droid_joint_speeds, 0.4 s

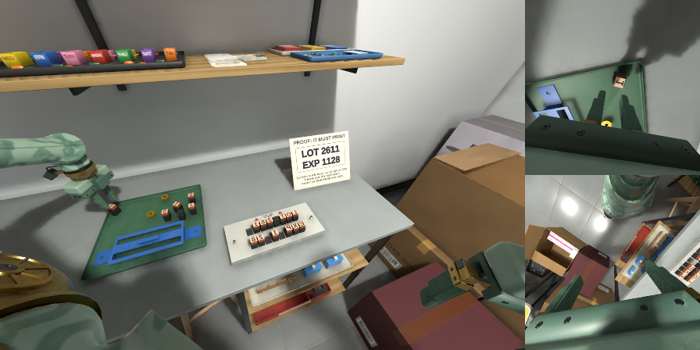R joints 109 55 -80 138 -114 121 -137, 328 -199 1057, -1 0 -100, 0 100 0, 110. L joints 34 102 -59 76 131 -73 -77, 290 693 884, 0 -1 -100, 94 34 0, 26. Torso joints 299. Base. Head 26 40. Camera 158 37 1344, 69 33 -64, 43 -90 0

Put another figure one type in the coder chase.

[0.00, 0.00, 0.00, 0.00, 0.00, 0.00, 0.00, 0.00, 0.01, -0.16, 0.04, -0.29, -0.01, -0.08, -0.15, 0.77, 0.000, 0.000, 0.000, 0.000, 0.00, 0.00]
